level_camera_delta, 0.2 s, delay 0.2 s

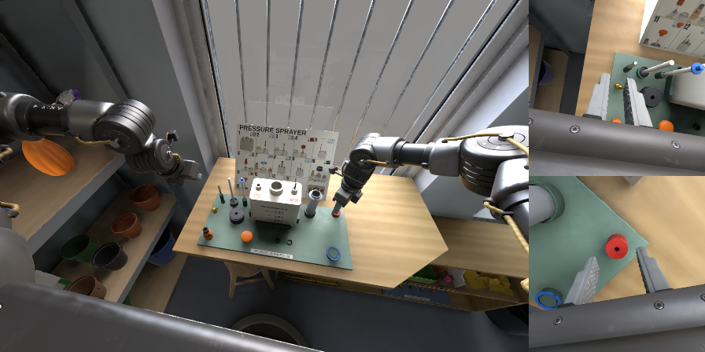R 296 617 411, -1 100 0, 71 1 70, 48. L -234 451 423, 9 85 51, 98 0 -18, 19. Base. Camera 687, 0 73 68, 100 0 0

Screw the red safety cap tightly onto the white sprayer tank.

R500516501500500500500 L500500500
